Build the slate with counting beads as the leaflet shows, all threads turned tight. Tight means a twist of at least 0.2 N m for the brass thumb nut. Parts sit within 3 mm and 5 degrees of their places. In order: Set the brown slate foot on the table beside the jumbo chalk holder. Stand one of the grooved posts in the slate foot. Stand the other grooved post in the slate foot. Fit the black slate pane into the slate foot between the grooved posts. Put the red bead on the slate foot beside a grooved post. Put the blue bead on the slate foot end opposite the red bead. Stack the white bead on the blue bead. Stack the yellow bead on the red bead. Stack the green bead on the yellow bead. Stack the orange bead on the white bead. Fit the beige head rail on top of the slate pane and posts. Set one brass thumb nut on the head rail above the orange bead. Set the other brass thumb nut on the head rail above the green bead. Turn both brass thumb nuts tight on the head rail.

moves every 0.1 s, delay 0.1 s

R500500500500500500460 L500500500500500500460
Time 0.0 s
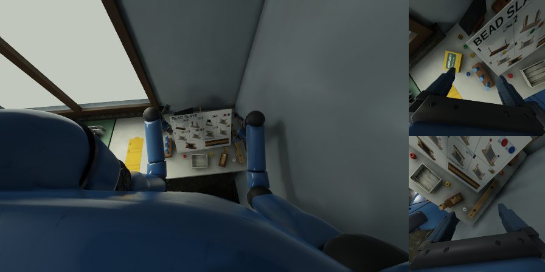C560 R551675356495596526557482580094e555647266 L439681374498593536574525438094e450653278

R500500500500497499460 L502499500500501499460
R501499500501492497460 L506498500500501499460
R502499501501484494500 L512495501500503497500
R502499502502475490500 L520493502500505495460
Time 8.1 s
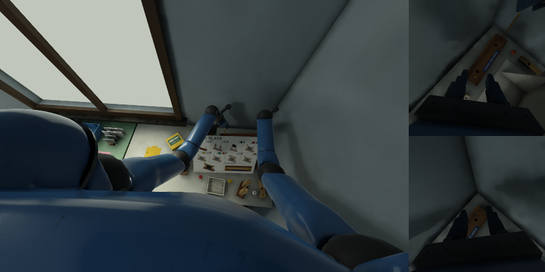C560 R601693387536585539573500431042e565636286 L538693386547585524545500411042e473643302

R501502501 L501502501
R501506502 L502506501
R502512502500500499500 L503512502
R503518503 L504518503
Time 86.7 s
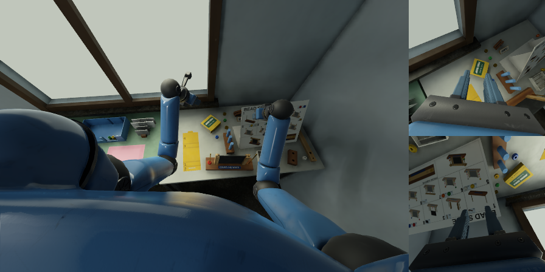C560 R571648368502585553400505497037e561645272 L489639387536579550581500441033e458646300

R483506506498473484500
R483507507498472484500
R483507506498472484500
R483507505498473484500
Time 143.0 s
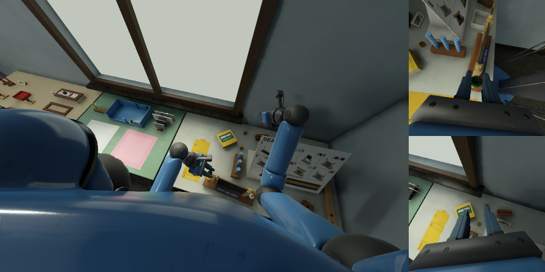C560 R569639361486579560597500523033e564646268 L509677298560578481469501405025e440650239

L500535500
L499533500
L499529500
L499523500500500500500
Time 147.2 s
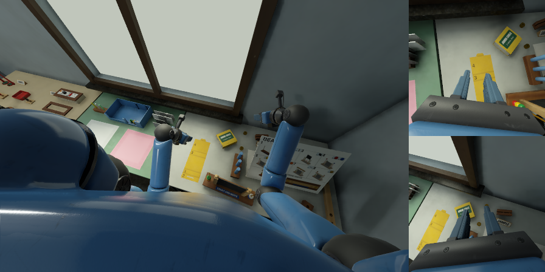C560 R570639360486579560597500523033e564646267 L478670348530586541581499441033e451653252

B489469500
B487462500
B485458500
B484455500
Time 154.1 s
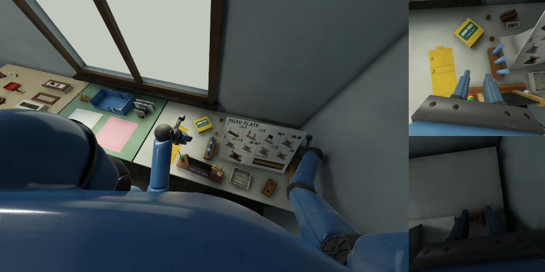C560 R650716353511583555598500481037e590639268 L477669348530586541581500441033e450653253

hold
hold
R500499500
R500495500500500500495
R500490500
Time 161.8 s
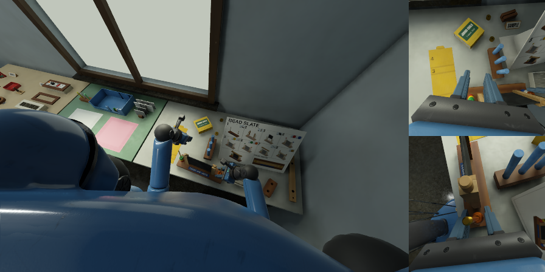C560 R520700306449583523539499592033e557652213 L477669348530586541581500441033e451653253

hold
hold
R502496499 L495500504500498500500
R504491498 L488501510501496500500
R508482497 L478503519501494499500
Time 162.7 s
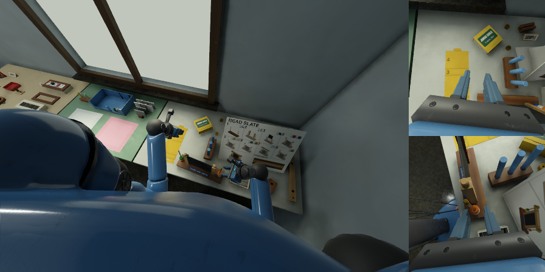C560 R528689306450583525544499590034e555651211 L461671362524585547590499455033e452654260

R546495527500520500500 L455505537503486499500
R552500528500523500500 L458504533502487499500
R556501527500524500500 L463504528502489500500
R559502522500524500500 L474502520502492501500
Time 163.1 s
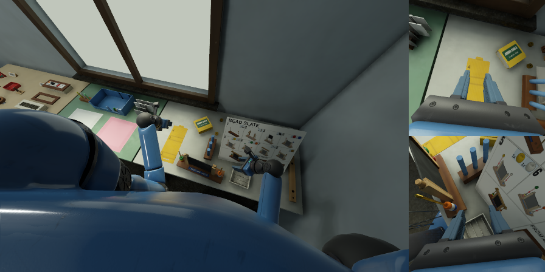C560 R549687317460583539569499573054e551653217 L442674377516583554596499473033e450654271

R561501518500524499500 L484501512501495501500
R562501513500524499500 L493500505
R563501508501523500500
R564500504501523500500 L500499500
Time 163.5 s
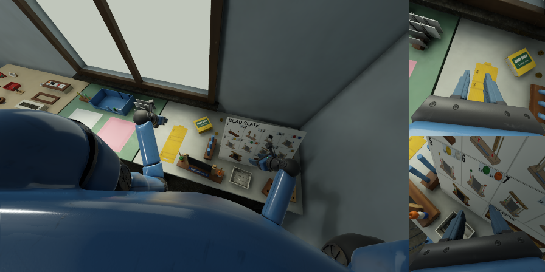C560 R575687324475583551590499544054e551653224 L436674382512582556598500479033e449653276

R563500499501522500500
R562499495501522500500
R562499491500522500500
R562498486500521499500
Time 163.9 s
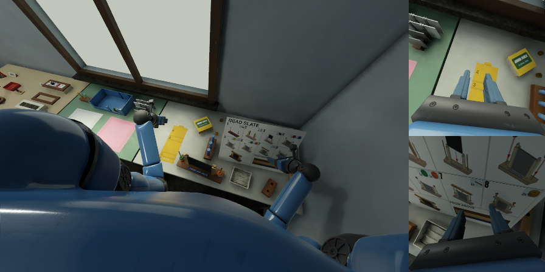C560 R603687323493582557599500513054e553654230 L436674382512582556598500479033e449653276

R560499482501521499500
R556502480501520500500
R550507480501517500500
R537520484501513499500
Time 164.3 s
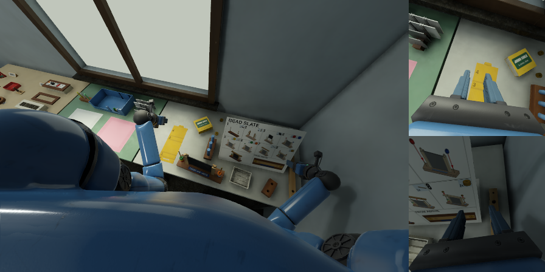C560 R628687315510581558599501483054e558654234 L436674382512582556598500479033e449653276

R523533489500508499500
R511537494500504499500
R504533498500502500500
R500522499
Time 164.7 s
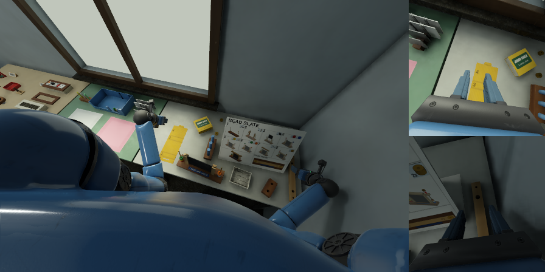C560 R637700310516580557596500473054e559654235 L436674382512582556598500479033e449653276

R499510500
R499504500
hold
hold
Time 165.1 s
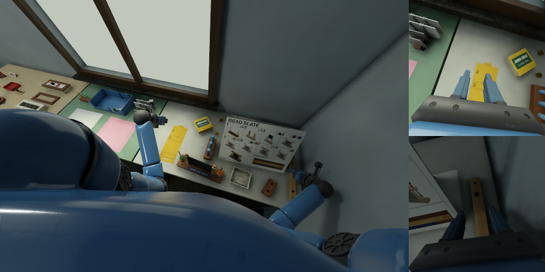C560 R637705310516581557596500472054e559654235 L436674382512582556598500479033e449653276

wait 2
R501502501
R503505502499501499500
R504510503
R503515503
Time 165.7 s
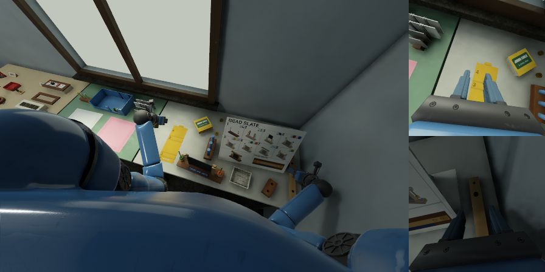C560 R638707311517581556596499472054e560654235 L436674382512582556598500479033e449653276

R502518502
R501519501
R500515500
R500509499
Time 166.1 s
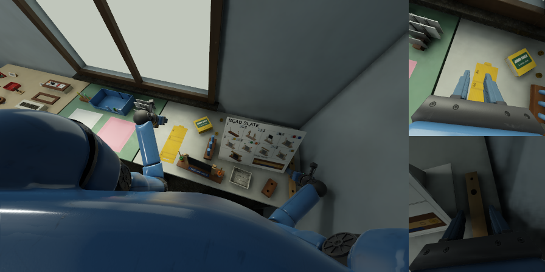C560 R638715312517581556596500472054e562654236 L436674382512582556598500479033e449653276

R500504499
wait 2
R500499500500500500460
R500499500500500500460
R500500500500500500460
hold
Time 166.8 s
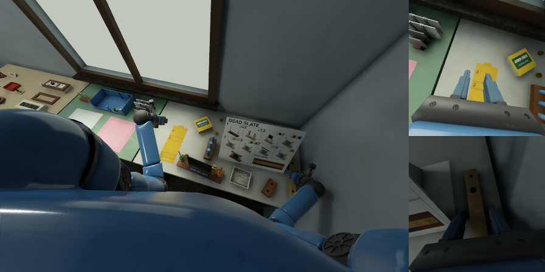C560 R638716312517581556596499472054e562654236 L436674382512582556598500479033e449653276

R500500500500500500460
R500499500500500500466
hold
R500495500
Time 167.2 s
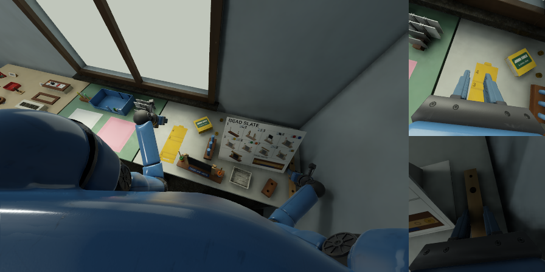C560 R638716312517581556596499472031e562654237 L436674382512582556598500479033e449653276

R500490500
R500483500
R500479500
R500481500
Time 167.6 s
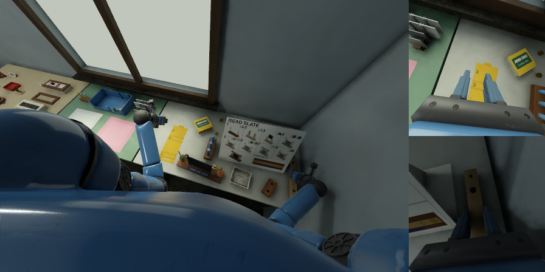C560 R638712312517581556596499472031e561654236 L436674382512582556598500479033e449653276

R500487500
R500494500
hold
hold
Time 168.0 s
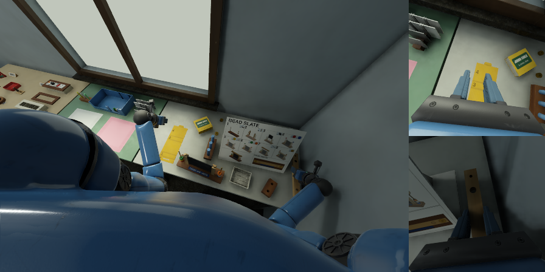C560 R638706312517581556596499472031e561654236 L436674382512582556598500479033e449653276

R500494500
R500485500
R500470500
R500456500
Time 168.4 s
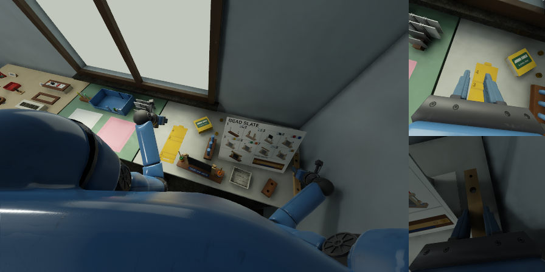C560 R638703312517581556596499472031e561654236 L436674382512582556598500479033e448653276

R500446501
R500441501
R501438500
R500438500
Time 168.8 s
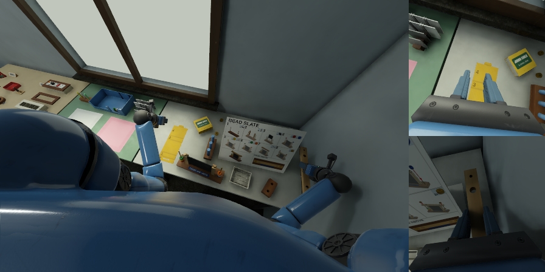C560 R638681312517581556596499472031e563653237 L436674382512582556598500479033e449653276

R500438501
R498440501
R487452501500497501500
R474466501500493501500
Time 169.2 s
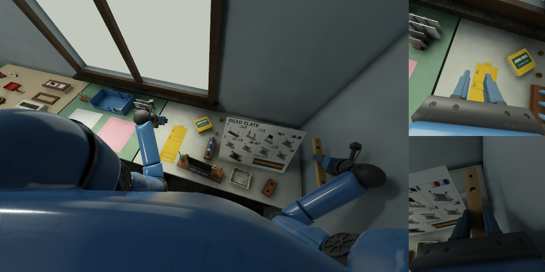C560 R638654312517581556596499472031e572652243 L436674382512582556598500479033e449653276

R459483502500488500500
R446497502500485500500
R439506502500484500500
R436509502500483501500
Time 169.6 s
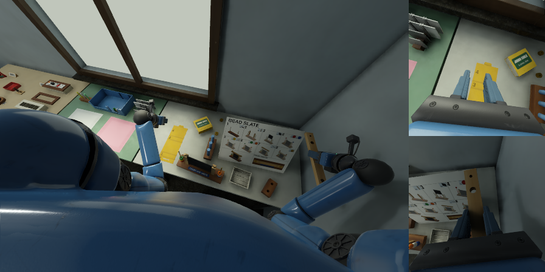C560 R621646312508581558599499487031e569652243 L436674382512582556598500479033e448653276

R436510502500482501500
R436510502501482501500
R436510502501482501500
R435510502500482501500
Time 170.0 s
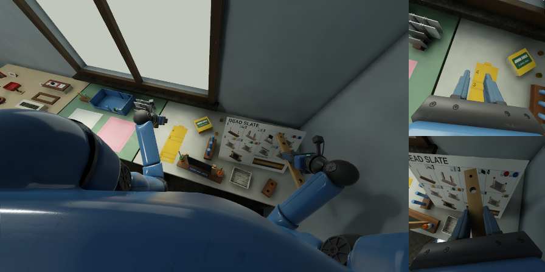C560 R594650313493581558599499512031e557654234 L436674382512582556598500479033e449653276

R435510501500482500500
R435510501500482501500
R436510501500482501500
R436510501500482501500
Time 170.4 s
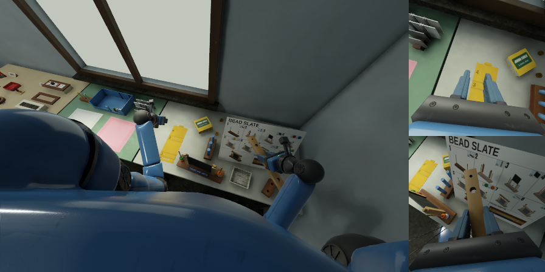C560 R565654314478581554592500538031e551653223 L436674382512582556598500479033e449653276

R436511500500483501500
R436510500501483501500
R436510500501482501500
R436511500500482501500
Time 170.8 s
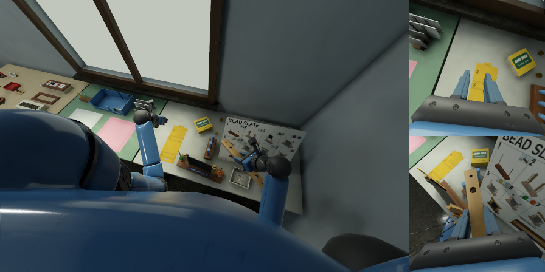C560 R537659314465581547580500560031e554653219 L436674382512582556598500479033e449653276

R436511500500482501500
R436510500500482501500
R436510500500482501500
R438510500500483501500
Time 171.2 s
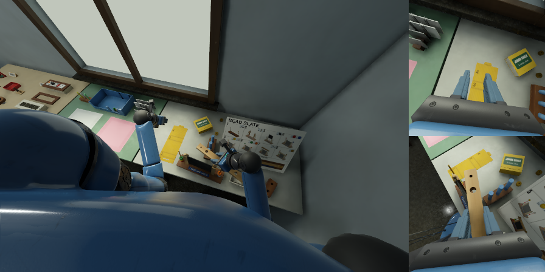C560 R510663314454581536561500579031e557654225 L436674382512582556598500479033e449653276

R446508499500485500500
R456506498500488500500
R472504499500493501500
R486502500500496501500
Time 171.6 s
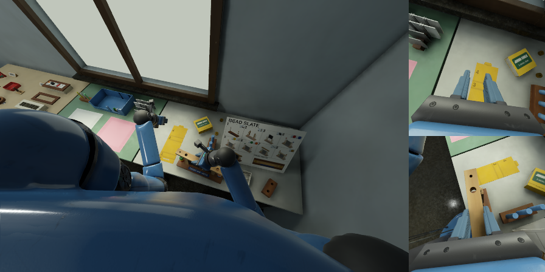C560 R487667313447581525542500591031e553654236 L436674382512582556598500479033e449653276

R495500500
hold
R500500500
hold
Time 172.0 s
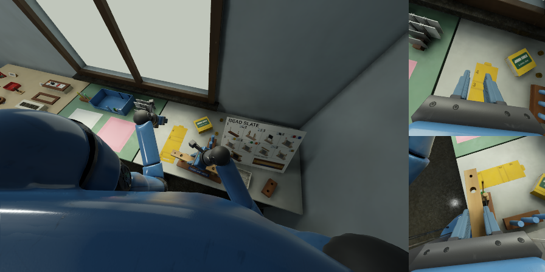C560 R483668313446581523539500592031e552654238 L436674382512582556598500479033e449653276

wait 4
R500500501
R501500502
R502500503
R502501504
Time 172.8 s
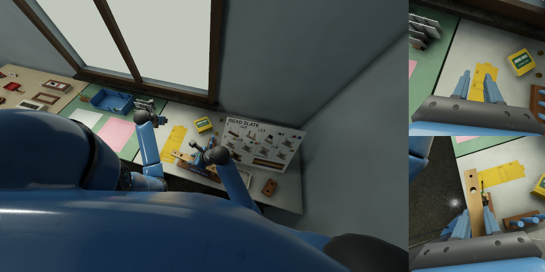C560 R483668314446581523539500592031e552654238 L436674382512582556598500479033e449653276

R502501505
R502501505
R502501504
R502501504
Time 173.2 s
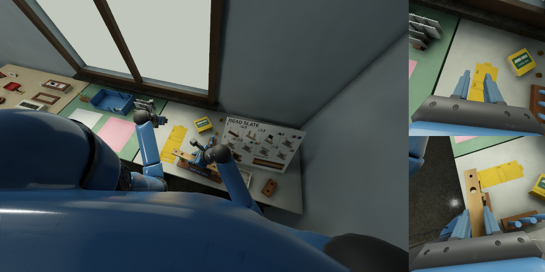C560 R484669316446581523539500592031e551654239 L436674382512582556598500479033e449653276

R502500505
R502500505
R502501505
R502502504
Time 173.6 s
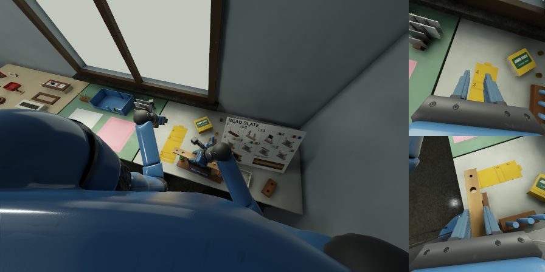C560 R485669318446581523539500592031e551653240 L436674382512582556598500479033e449653276

R502502503
R501503503
R501504502
R501504501
